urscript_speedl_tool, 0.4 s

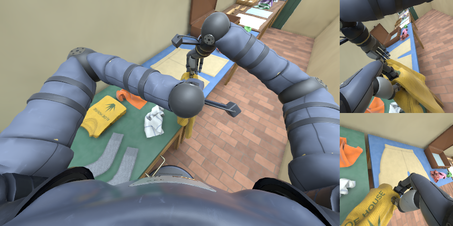R 96 351 426, 2 99 -15, -15 16 98, 0, tips 16 41 123, 21 56 126, 4 55 125, -13 50 122, -28 52 110. L 93 352 279, 7 98 21, -30 22 -93, 0, tips 17 -44 121, 21 -60 125, 4 -59 125, -13 -54 121, -28 -56 109. Base. Head 3 58. Camera 1414, 0 85 53, 100 0 0

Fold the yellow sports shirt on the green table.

speedl(in_tool([0.001, 0.001, -0.001, 0.00, 0.00, 0.00]), a=5) # right
rq_move(255) # right
set_thumb([0.000, 0.000, 0.000]) # right
set_index([0.001, -0.003, 0.000]) # right
set_middle([0.000, 0.000, 0.000]) # right
set_ring([0.000, 0.000, 0.000]) # right
set_little([0.000, -0.002, 0.000]) # right
speedl(in_tool([-0.001, 0.000, -0.001, 0.00, 0.00, 0.00]), a=5) # left
rq_move(255) # left
set_thumb([0.000, 0.000, 0.000]) # left
set_index([0.000, 0.000, 0.000]) # left
set_middle([0.000, 0.000, 0.000]) # left
set_ring([0.000, 0.000, 0.000]) # left
set_little([0.000, 0.000, 0.000]) # left
set_base([0.000, 0.000, 0.647])
set_head([0.00, 0.00])
